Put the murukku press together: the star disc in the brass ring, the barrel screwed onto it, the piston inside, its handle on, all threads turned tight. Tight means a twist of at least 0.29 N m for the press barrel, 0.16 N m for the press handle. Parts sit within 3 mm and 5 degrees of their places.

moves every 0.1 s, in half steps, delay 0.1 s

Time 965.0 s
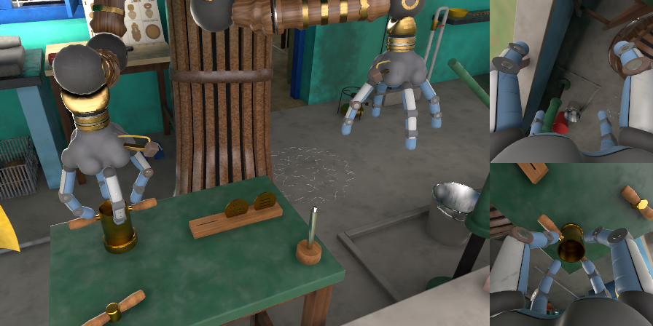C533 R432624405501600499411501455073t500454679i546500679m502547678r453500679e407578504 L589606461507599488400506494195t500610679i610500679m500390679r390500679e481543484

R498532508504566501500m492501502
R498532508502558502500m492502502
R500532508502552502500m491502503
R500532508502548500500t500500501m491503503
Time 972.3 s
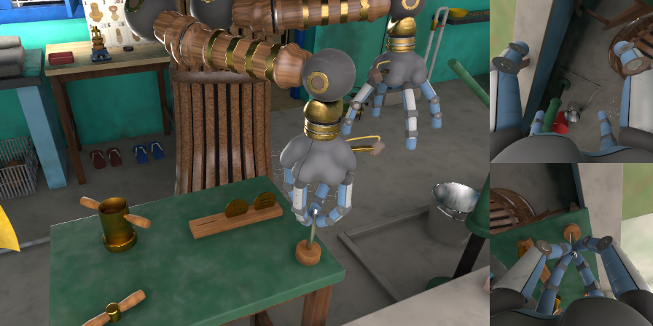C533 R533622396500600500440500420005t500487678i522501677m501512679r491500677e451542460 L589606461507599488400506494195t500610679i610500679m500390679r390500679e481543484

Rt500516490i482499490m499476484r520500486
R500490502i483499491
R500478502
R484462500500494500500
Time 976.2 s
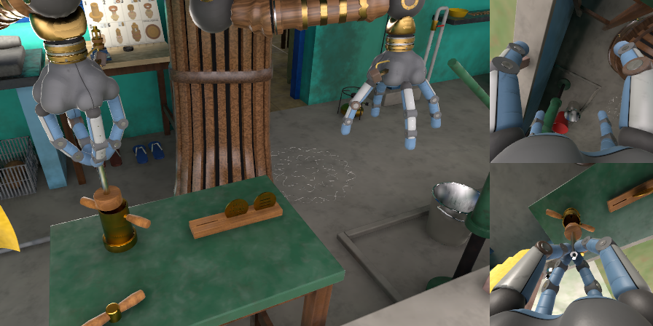C533 R431592399500600501566500425003t500488678i521501677m501511678r493500677e359536473 L589606461507599488400506494195t500610679i610500679m500390679r390500679e481543484

hold
hold
R499504514
R496512528498500500500
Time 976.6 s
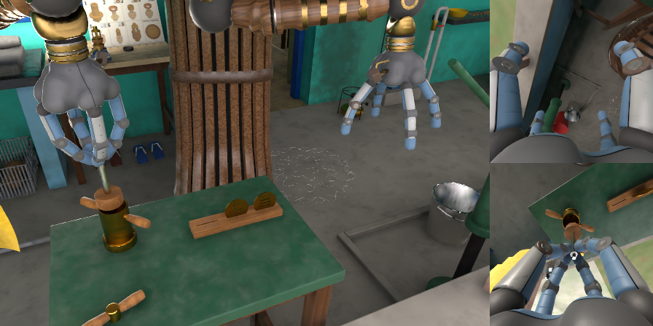C533 R432592399500600501566500425003t500488678i521501677m501511678r493500677e359536472 L589606461507599488400506494195t500610679i610500679m500390679r390500679e481543484

R496516528
R501516521
R504516511
R503514505t499523484i477499486m497467475
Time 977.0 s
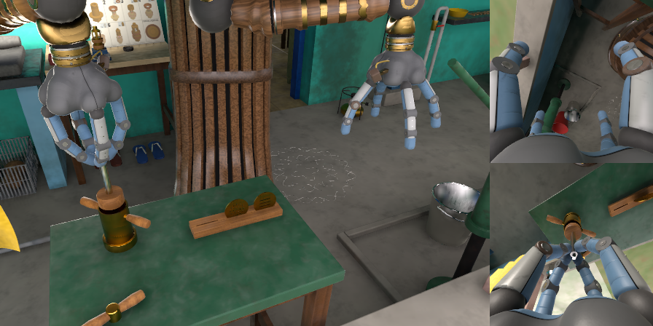C533 R431595404501600500566499425003t500488678i521501677m501511678r493500677e358540477 L588606461507599488400506494195t500610679i610500679m500390679r390500679e481543484

R502510502
R502508502
R502508502
R502508502
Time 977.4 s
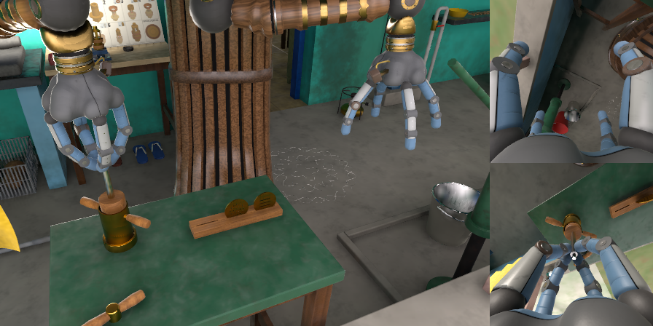C533 R431598404500600500566500425003t500488678i521501677m500511678r493500677e358541478 L589606461507599488400506494195t500610679i610500679m500390679r390500679e481543484

hold
hold
R502498502
hold
R503502503t499523484i477499487
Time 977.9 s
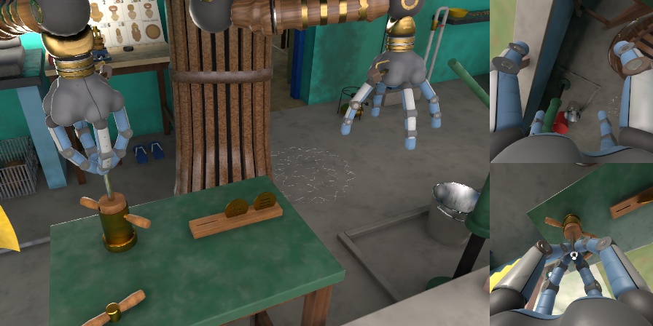C533 R431600404500600500566500425003t500488678i521501677m500511678r493500677e358541479 L589606461507599488400506494195t500610679i610500679m500390679r390500679e481543484

R503522503t499523484e504502499
R503544505t499523484e507510504
R502558502t499523484e510518508
R503562505t499523484e512520509
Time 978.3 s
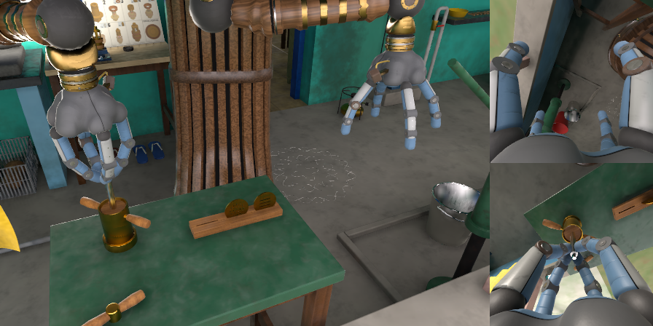C533 R431607405500600500566500425003t500488678i521501677m500511678r493500677e359543479 L589606461507599488400506494195t500610679i610500679m500390679r390500679e481543484

R502556502t499523484
R503546505t499524484
R503532505t499524484
R502524502t499524484
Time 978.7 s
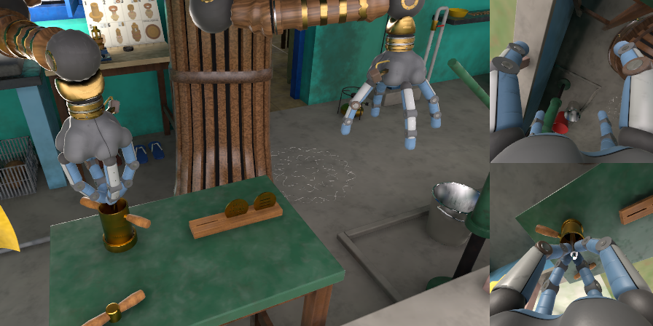C533 R431619405500600500566500425003t500488678i521501677m500511678r493500677e361547482 L589606461507599488400506494195t500610679i610500679m500390679r390500679e481543484

R502512502t499524484
Rt499524484i478499487
Rt499524484
Rt499524484
Rt499518488i483499491m498474482r522500485
Rt500506497i494500498m499491495r508500496
R503498503t500499500i501500500m500501500r499500500
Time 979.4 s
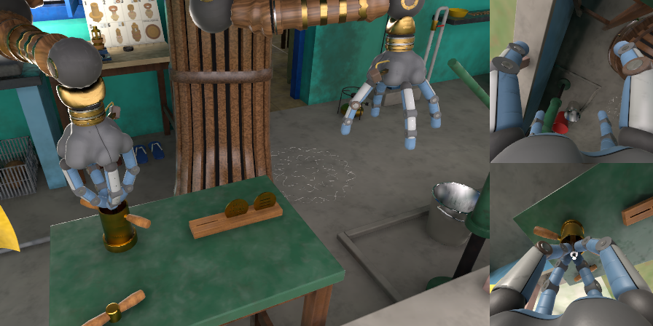C533 R431621405500600500566500425004t500488678i521501677m500511678r492500677e361548483 L589606461507599488400506494195t500610679i610500679m500390679r390500679e481543484

R503496503t500499500i501500500m500501500
R503490503t500498499i501500499m500501499r498501499
R503474503t500498499i502500499m500501499r498501499
R503460497t500494500i506500500m500506500r493500500
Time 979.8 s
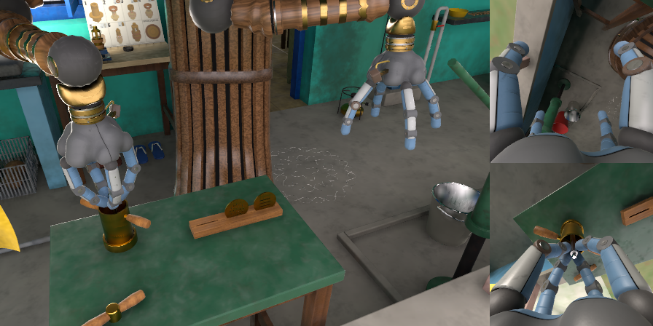C533 R431620405501600500566500425009t500485679i523501677m500514679r490500677e361548483 L589606461507599488400506494195t500610679i610500679m500390679r390500679e481543484

R510478472500496502500t500487500i513499501m500513500r484500501
R521504443500490500500t500483501i517499502m500518501r479500502
R526516428500480500500r483500502e542466433
R527518424500468500500i506500501
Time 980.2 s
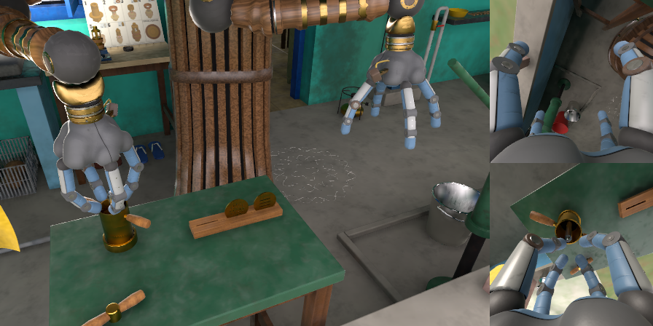C533 R434617396500600500570500429038t500470679i537500678m500528679r474500678e364545476 L589606461507599488400506494195t500610679i610500679m500390679r390500679e481543484

R525518424498462500500i500500501r495500501
R525516426498462500500i497500500
R525514426498464500500i496500500
R527516426496464499500i496500500
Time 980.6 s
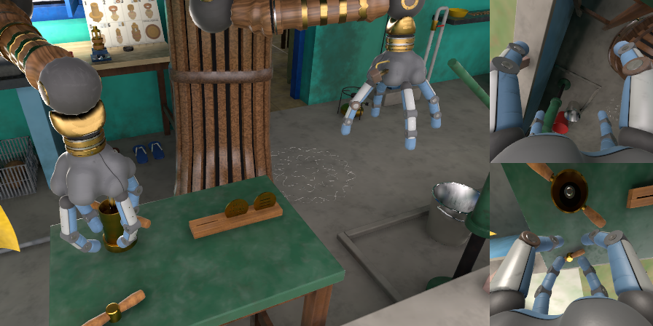C533 R439622379500600501587500451047t500466679i539500679m500533679r467500679e375537462 L589606461507599488400506494195t500610679i610500679m500390679r390500679e481543484

R527518424496462499500i496500500
R525520426496462501500i497500500
R524522431496466501500
R519524441498470500500
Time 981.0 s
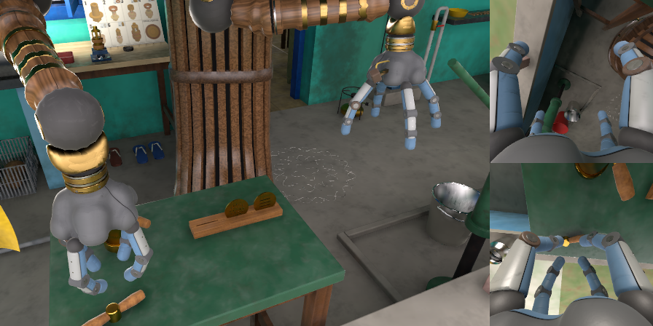C533 R445627362500600501597500477047t500466679i535500679m500533679r466500679e392530451 L589606461507599488400506494195t500610679i610500679m500390679r390500679e481543484

R516526456498474500500
R510528474496478501500
R505520489496486501500
hold
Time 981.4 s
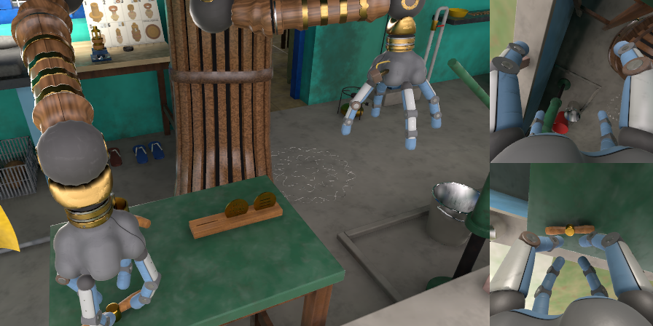C533 R448633353500600501600500495047t500466679i534500679m500533679r466500679e411526445 L589606461507599488400506494195t500610679i610500679m500390679r390500679e481543484

R498498502
hold
hold
hold
hold
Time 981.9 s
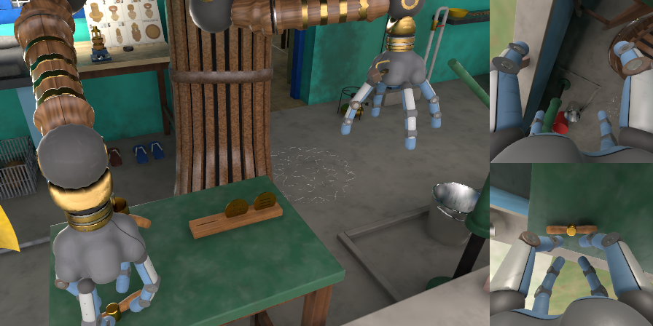C533 R448634353500600500600500496047t500466679i534500679m500533679r466500679e413526445 L589606461507599488400506494195t500610679i610500679m500390679r390500679e481543484

R501496506
R498496508
hold
hold
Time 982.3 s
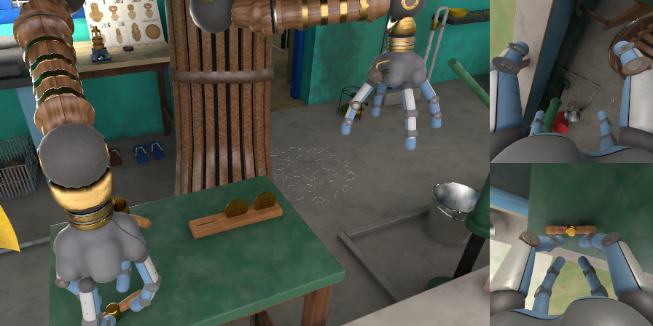C533 R448634353500600500600500496047t500466679i534500679m500533679r466500679e412526445 L589606461507599488400506494195t500610679i610500679m500390679r390500679e481543484

hold
R485508521
R471522537e454520514
R472536533
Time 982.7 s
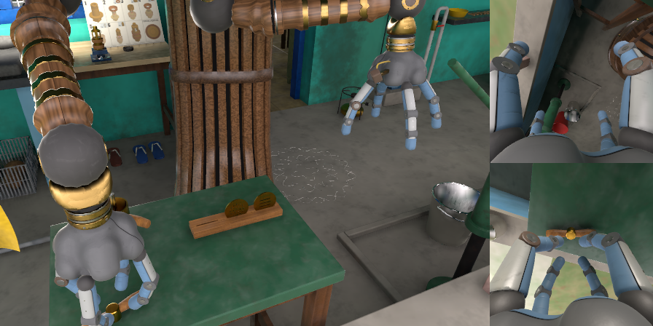C533 R445635356500600500600500496047t500466679i534500679m500533679r466500679e409527446 L589606461507599488400506494195t500610679i610500679m500390679r390500679e481543484

R485544519
R496542509
R501530504
R503516505
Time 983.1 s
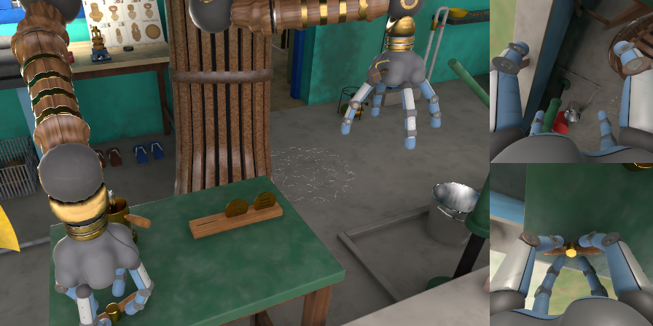C533 R442645358500600500600500496047t500466679i534500679m500533679r466500679e407532448 L589606461507599488400506494195t500610679i610500679m500390679r390500679e481543484

hold
R499496504
hold
R499496504
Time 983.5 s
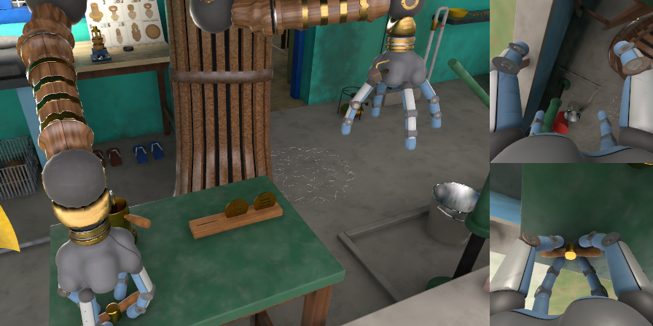C533 R443646359500600500600500496047t500466679i534500679m500533679r466500679e409532448 L589606461507599488400506494195t500610679i610500679m500390679r390500679e481543484

hold
Rt500506500i494500500m500493500r506500500
Rt500512500i489500500m500488500r511500500
Rt500512500i488500500m500487500r512500500
Rt500508500i488500500m500493499r511500500
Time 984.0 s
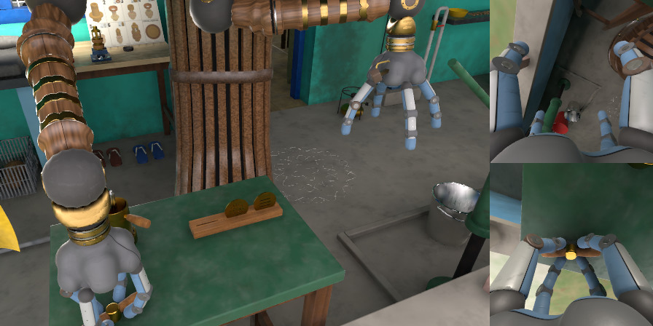C533 R443646359500600500600500496032t500474679i527500679m500526680r473500679e409532448 L589606461507599488400506494195t500610679i610500679m500390679r390500679e481543484

Rt500502499i498500499m500496498r503500499
Rt500509494i487501492m500485491r514499492
Rt500517490i477501485m501473484r525498484
Rt500521487i471502481m502469480r530498480
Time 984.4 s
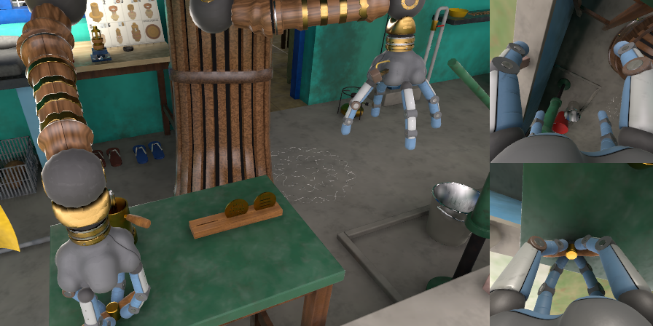C533 R443646359500600500600500496024t500478678i522498678m498522678r477502679e409532448 L589606461507599488400506494195t500610679i610500679m500390679r390500679e481543484

R501488504t500521487i473504482m504471481r529495480
R501476504i475507484r526492483
R502460511500496500500i476509485r525490484
R506444528500490500500i477510485m505473483r525489484
